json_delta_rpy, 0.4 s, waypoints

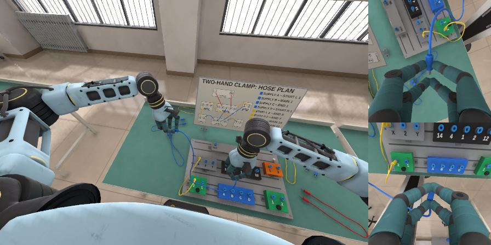R 289 -161 250, -27 0 -96, 6 -100 -1, 0, tips 19 -2 130, 19 6 132, -19 6 131, -19 -5 132. L 414 124 308, -12 -32 -94, -92 38 -2, 6, tips 18 10 130, 19 -11 130, -19 -4 132, -19 6 132. Base. Camera 126 11 766, 58 11 -81, 18 -98 0

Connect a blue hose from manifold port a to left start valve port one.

{"right": {"position": {"x": -8.8, "y": -12.3, "z": -87.6}, "rotation": {"roll": -0.7, "pitch": 2.1, "yaw": -2.7}, "thumb": {"thumb_x": 0.0, "thumb_y": 30.9, "thumb_z": -24.9}, "index": {"index_x": 0.0, "index_y": -46.0, "index_z": -45.5}, "middle": {"middle_x": 0.0, "middle_y": -44.6, "middle_z": -43.3}, "ring": {"ring_x": 0.0, "ring_y": 46.0, "ring_z": -46.0}}, "left": {"position": {"x": -69.9, "y": -28.3, "z": -12.1}, "rotation": {"roll": -30.4, "pitch": 12.3, "yaw": 19.0}, "grip": 0.00, "thumb": {"thumb_x": 0.1, "thumb_y": -17.5, "thumb_z": -8.5}, "index": {"index_x": 0.0, "index_y": 26.9, "index_z": -14.8}, "middle": {"middle_x": 0.0, "middle_y": 30.4, "middle_z": -20.6}, "ring": {"ring_x": 0.0, "ring_y": -29.1, "ring_z": -19.4}}, "base": {"forward": -0.1, "left": 0.2, "turn_left": 0.0}}
